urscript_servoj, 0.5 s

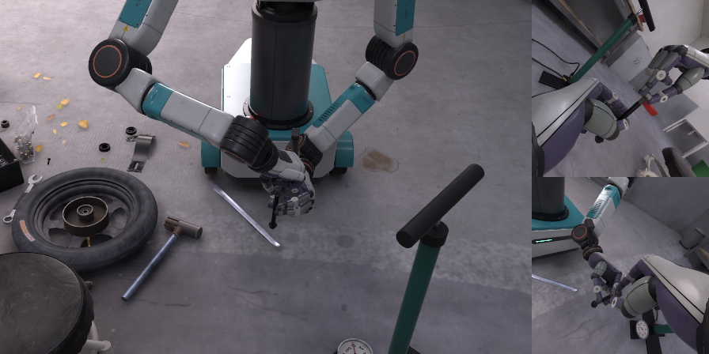R joints 60 32 -61 99 79 -78 -62, 454 -34 332, -13 -7 -99, -41 91 -1, 0, tips 15 35 122, 16 62 122, 7 32 72, -8 28 65, -17 31 57. L joints 18 14 -58 72 61 55 42, 442 -32 267, 65 -76 -2, -76 -65 -1, 6, tips 15 -37 122, 22 -59 122, 7 -56 123, -8 -29 64, -17 -31 56. Torso joints 10. Camera 1444 -140 1216, -76 6 -65, 5 100 4
servoj([1.0489, 0.5560, -1.0576, 1.7225, 1.3791, -1.3630, -1.0741]) # right
rq_move(255) # right
set_thumb([0.015, 0.035, 0.122]) # right
set_index([0.016, 0.062, 0.122]) # right
set_middle([0.007, 0.032, 0.072]) # right
set_ring([-0.008, 0.028, 0.065]) # right
set_little([-0.017, 0.031, 0.057]) # right
servoj([0.3088, 0.2485, -1.0046, 1.2624, 1.0619, 0.9646, 0.7417]) # left
rq_move(239) # left
set_thumb([0.015, -0.037, 0.122]) # left
set_index([0.022, -0.059, 0.122]) # left
set_middle([0.007, -0.056, 0.123]) # left
set_ring([-0.008, -0.029, 0.064]) # left
set_little([-0.017, -0.031, 0.056]) # left
set_torso([0.010])

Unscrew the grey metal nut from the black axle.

servoj([1.3432, 0.2982, -1.4000, 1.3765, 1.5806, -1.8026, -2.0032]) # right
set_thumb([0.016, 0.046, 0.118]) # right
set_index([0.018, 0.051, 0.119]) # right
set_middle([0.007, 0.032, 0.070]) # right
set_ring([-0.008, 0.028, 0.063]) # right
set_little([-0.016, 0.031, 0.058]) # right
servoj([0.3091, 0.2486, -1.0053, 1.2603, 1.0614, 0.9654, 0.7440]) # left
rq_move(255) # left
set_thumb([0.015, -0.047, 0.118]) # left
set_index([0.022, -0.056, 0.121]) # left
set_middle([0.006, -0.049, 0.120]) # left
set_ring([-0.008, -0.029, 0.063]) # left
set_little([-0.016, -0.031, 0.058]) # left
